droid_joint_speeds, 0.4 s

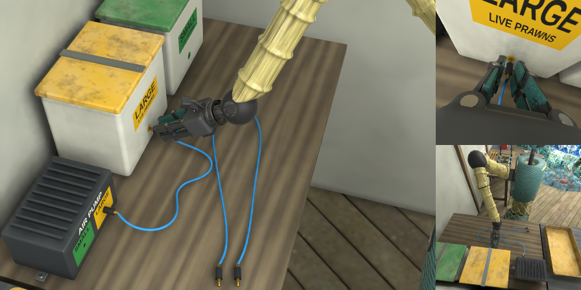R joints 128 15 18 112 12 37 147, 862 -144 869, 81 11 -57, 13 -99 0, 21. Torso joints 573. Base. Camera 302 726 1933, 29 -61 -74, -90 -43 0

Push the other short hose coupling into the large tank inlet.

[0.00, 0.00, 0.00, 0.00, 0.00, 0.00, 0.00, 1.00, 0.000, 0.000, 0.000, 0.000]
